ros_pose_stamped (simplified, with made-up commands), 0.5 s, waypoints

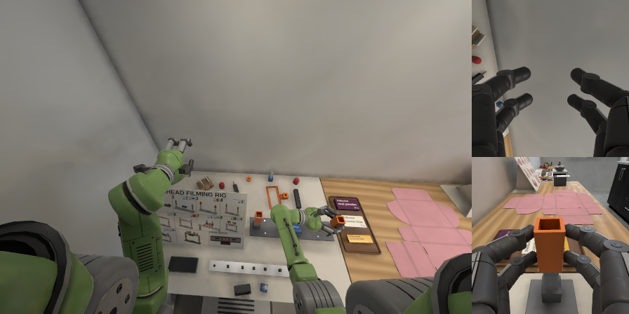R 379 -410 937, 2 -98 -19, -100 -2 1, 29, tips 19 -23 146, 18 22 147, -18 22 146, -18 -23 146. L 454 197 1254, 87 0 -50, 50 3 87, 46, tips 19 31 146, 18 -31 146, -18 -30 146, -18 31 147. Base. Camera 106 6 1670, 64 4 -77, 7 -100 0
right_pose: {position: {x: 0.3785, y: -0.4104, z: 0.9370}, orientation: {x: 0.551, y: -0.537, z: 0.455, w: 0.448}}
right_gripper: {position: 0.0290}
right_thumb: {thumb_x: 0.0186, thumb_y: -0.0226, thumb_z: 0.1462}
right_index: {index_x: 0.0184, index_y: 0.0224, index_z: 0.1465}
right_middle: {middle_x: -0.0184, middle_y: 0.0221, middle_z: 0.1461}
right_ring: {ring_x: -0.0184, ring_y: -0.0229, ring_z: 0.1461}
left_pose: {position: {x: 0.4538, y: 0.1971, z: 1.2536}, orientation: {x: 0.604, y: 0.619, z: 0.349, w: 0.361}}
left_gripper: {position: 0.0456}
left_thumb: {thumb_x: 0.0185, thumb_y: 0.0307, thumb_z: 0.1464}
left_index: {index_x: 0.0184, index_y: -0.0309, index_z: 0.1464}
left_middle: {middle_x: -0.0184, middle_y: -0.0302, middle_z: 0.1463}
left_ring: {ring_x: -0.0184, ring_y: 0.0305, ring_z: 0.1466}
base: {forward: 0.0000, left: 0.0000, turn_left: 0.000}

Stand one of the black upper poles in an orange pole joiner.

right_pose: {position: {x: 0.3782, y: -0.4109, z: 0.9357}, orientation: {x: 0.546, y: -0.537, z: 0.455, w: 0.454}}
right_gripper: {position: 0.0412}
right_thumb: {thumb_x: 0.0186, thumb_y: -0.0280, thumb_z: 0.1461}
right_index: {index_x: 0.0184, index_y: 0.0287, index_z: 0.1465}
right_middle: {middle_x: -0.0184, middle_y: 0.0275, middle_z: 0.1461}
right_ring: {ring_x: -0.0184, ring_y: -0.0283, ring_z: 0.1462}
left_pose: {position: {x: 0.4554, y: 0.1958, z: 1.2534}, orientation: {x: 0.604, y: 0.619, z: 0.350, w: 0.360}}
left_gripper: {position: 0.0454}
left_thumb: {thumb_x: 0.0185, thumb_y: 0.0300, thumb_z: 0.1464}
left_index: {index_x: 0.0184, index_y: -0.0316, index_z: 0.1463}
left_middle: {middle_x: -0.0184, middle_y: -0.0303, middle_z: 0.1463}
left_ring: {ring_x: -0.0184, ring_y: 0.0306, ring_z: 0.1465}
base: {forward: 0.0000, left: 0.0001, turn_left: 0.000}
